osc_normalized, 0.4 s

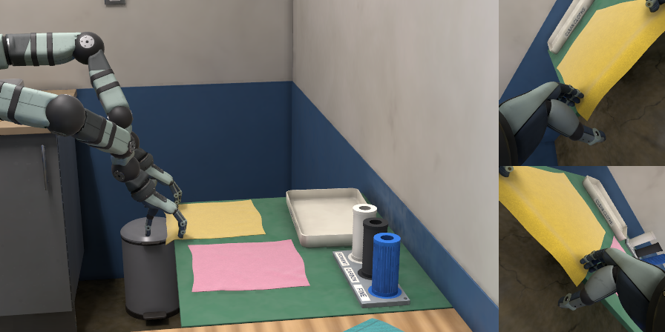R 558 -99 15, -5 0 -100, 100 0 -5, 70, tips 13 -2 105, 18 81 105, 3 79 105, -10 81 102. L 554 110 15, -5 0 -100, -100 -1 5, 69, tips 13 2 104, 18 -80 105, 3 -79 105, -10 -81 102. Base. Camera 564 -1960 780, 11 95 -30, 99 -12 -1

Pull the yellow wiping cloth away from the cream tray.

[0.011, -0.002, -0.016, 0.003, -0.261, 0.011, -0.69, 0.000, 0.000, 0.000, 0.000, 0.000, 0.000, 0.000, 0.000, 0.000, 0.000, 0.000, 0.000, 0.018, 0.005, -0.017, -0.007, -0.253, -0.002, -0.67, 0.000, 0.000, 0.000, 0.000, 0.000, 0.000, 0.000, 0.000, 0.000, 0.000, 0.000, 0.000, 0.000, 0.000, 0.000]
